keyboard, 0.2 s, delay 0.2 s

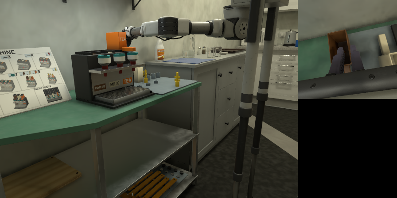R -226 150 1441, -50 77 40, 62 -1 79, 15. Base. Camera 1103, -1 27 96, 100 3 0

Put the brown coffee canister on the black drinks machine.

> f18
